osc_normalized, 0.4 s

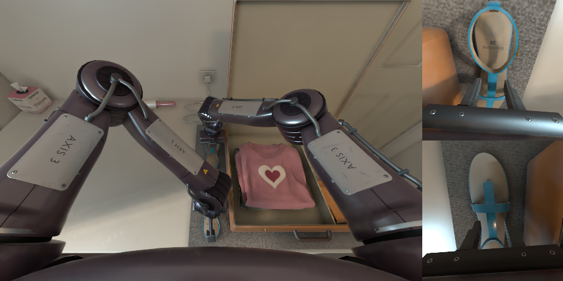R 589 -5 50, 10 0 -100, 6 -100 0, 42. L 314 3 51, 24 -1 -97, 5 100 0, 41. Base. Head 0 52. Camera 132 0 690, 62 0 -79, 0 -100 0

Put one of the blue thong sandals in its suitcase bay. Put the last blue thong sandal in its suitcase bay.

[0.000, -0.001, -0.047, 0.000, 0.000, 0.000, 0.24, -0.002, 0.001, -0.049, 0.000, 0.000, 0.000, 0.25, 0.000, 0.000, 0.000, 0.000, 0.000]
